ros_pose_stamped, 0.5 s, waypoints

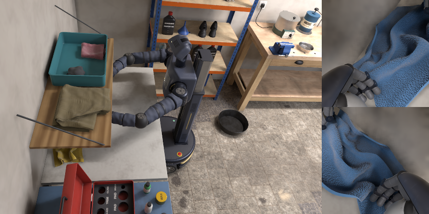R 685 93 820, 1 0 -100, 99 10 1, 32, tips 15 23 124, 21 70 125, 4 70 125, -13 71 122, -28 73 109. L 727 297 818, 0 0 -100, -91 42 0, 32, tips 15 -24 124, 21 -70 125, 4 -70 125, -12 -71 122, -27 -73 109. Base. Camera 464 1384 2204, -16 -66 -73, -99 10 13
right_pose: {position: {x: 0.6845, y: 0.0932, z: 0.8203}, orientation: {x: 0.669, y: 0.743, z: 0.002, w: 0.005}}
right_gripper: {position: 0.0318}
right_thumb: {thumb_x: 0.0150, thumb_y: 0.0235, thumb_z: 0.1243}
right_index: {index_x: 0.0212, index_y: 0.0700, index_z: 0.1253}
right_middle: {middle_x: 0.0039, middle_y: 0.0705, middle_z: 0.1251}
right_ring: {ring_x: -0.0127, ring_y: 0.0706, ring_z: 0.1215}
right_little: {little_x: -0.0279, little_y: 0.0729, little_z: 0.1093}
left_pose: {position: {x: 0.7266, y: 0.2973, z: 0.8182}, orientation: {x: -0.537, y: 0.844, z: -0.001, w: 0.002}}
left_gripper: {position: 0.0317}
left_thumb: {thumb_x: 0.0147, thumb_y: -0.0235, thumb_z: 0.1244}
left_index: {index_x: 0.0209, index_y: -0.0702, index_z: 0.1253}
left_middle: {middle_x: 0.0040, middle_y: -0.0702, middle_z: 0.1253}
left_ring: {ring_x: -0.0123, ring_y: -0.0711, ring_z: 0.1218}
left_little: {little_x: -0.0275, little_y: -0.0728, little_z: 0.1094}
base: {forward: 0.0000, left: 0.0000, turn_left: 0.000}

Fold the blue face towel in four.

right_pose: {position: {x: 0.6849, y: 0.0930, z: 0.8151}, orientation: {x: 0.669, y: 0.743, z: 0.001, w: 0.004}}
right_gripper: {position: 0.0319}
right_thumb: {thumb_x: 0.0151, thumb_y: 0.0234, thumb_z: 0.1243}
right_index: {index_x: 0.0203, index_y: 0.0710, index_z: 0.1253}
right_middle: {middle_x: 0.0040, middle_y: 0.0705, middle_z: 0.1252}
right_ring: {ring_x: -0.0127, ring_y: 0.0707, ring_z: 0.1215}
right_little: {little_x: -0.0278, little_y: 0.0730, little_z: 0.1093}
left_pose: {position: {x: 0.7268, y: 0.2973, z: 0.8107}, orientation: {x: -0.537, y: 0.844, z: -0.001, w: 0.002}}
left_gripper: {position: 0.0324}
left_thumb: {thumb_x: 0.0155, thumb_y: -0.0233, thumb_z: 0.1243}
left_middle: {middle_x: 0.0040, middle_y: -0.0706, middle_z: 0.1256}
left_little: {little_x: -0.0274, little_y: -0.0730, little_z: 0.1094}
base: {forward: -0.0002, left: 0.0000, turn_left: 0.000}
